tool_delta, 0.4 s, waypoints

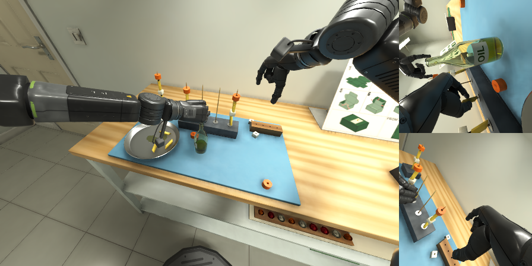R 215 192 398, 8 98 21, -25 -18 95, 54, tips 16 0 124, 15 93 125, 7 44 74, -10 40 66, -21 39 59. L 13 321 434, 22 52 82, -97 4 24, 0, tips 15 -35 125, 16 -57 126, 7 -44 72, -10 -40 64, -21 -39 58. Base. Head -8 35. Camera 409, 1 70 72, 100 -2 0

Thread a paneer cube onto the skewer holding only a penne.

R490512539508515478472t500520500i500481500m500500500r500500500l500500500 L489507459497501493510t500506500i499493500m500500501r500500501l500500501 B500500500
